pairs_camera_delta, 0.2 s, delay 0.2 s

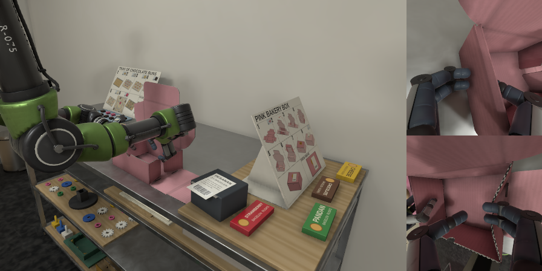R -159 61 928, -20 67 72, 73 59 -34, 25, tips 0 -19 130, 12 22 133, -12 23 134. L -276 57 1055, 71 62 33, 47 -6 -88, 21, tips 0 24 128, 12 -14 129, -12 -15 130. Base. Camera 463, 2 -94 -35

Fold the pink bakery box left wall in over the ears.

R: position x=-18 y=-22 z=-5 rotation rx=-9.0 ry=+5.3 rz=-7.5 grip=+2 thumb thumb_x=+0 thumb_y=+1 thumb_z=+0 index index_x=+0 index_y=-3 index_z=-2 middle middle_x=+0 middle_y=+4 middle_z=+2 | L: position x=+1 y=+0 z=+1 rotation rx=-0.2 ry=+0.1 rz=-0.1 grip=-15 thumb thumb_x=+0 thumb_y=-6 thumb_z=-2 index index_x=+0 index_y=+4 index_z=-1 middle middle_x=+0 middle_y=+4 middle_z=-2 | base forward=+0 left=+0 turn_left=+0.0
